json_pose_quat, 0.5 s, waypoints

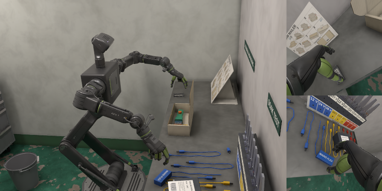R 495 -567 118, -3 4 -100, 93 -37 -4, 63, tips 15 8 125, 24 86 126, 7 86 125, -10 40 66, -22 39 60. L 483 399 111, 1 3 -100, -100 6 -1, 96, tips 15 9 124, 23 -103 125, 6 -102 125, -10 -40 66, -22 -39 60. Base. Camera 752 -1745 992, -23 89 -40, 97 22 -7
{"right": {"position": [0.495, -0.567, 0.118], "rotation": [0.025, -0.828, -0.559, 0.003], "gripper": 0.063, "thumb": [0.015, 0.008, 0.125], "index": [0.024, 0.086, 0.126], "middle": [0.007, 0.086, 0.125], "ring": [-0.010, 0.040, 0.066], "little": [-0.022, 0.039, 0.060]}, "left": {"position": [0.483, 0.399, 0.111], "rotation": [0.014, -0.684, 0.729, 0.009], "gripper": 0.096, "thumb": [0.015, 0.009, 0.124], "index": [0.023, -0.103, 0.125], "middle": [0.006, -0.102, 0.125], "ring": [-0.010, -0.040, 0.066], "little": [-0.022, -0.039, 0.060]}, "base": [0.000, 0.000, 0.000]}

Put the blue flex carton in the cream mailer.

{"right": {"position": [0.514, -0.589, 0.085], "rotation": [0.026, -0.844, -0.536, 0.008], "thumb": [0.015, 0.008, 0.124], "little": [-0.021, 0.039, 0.059]}, "left": {"position": [0.470, 0.466, 0.113], "rotation": [0.001, -0.759, 0.651, -0.003], "middle": [0.006, -0.103, 0.125], "little": [-0.021, -0.040, 0.060]}}
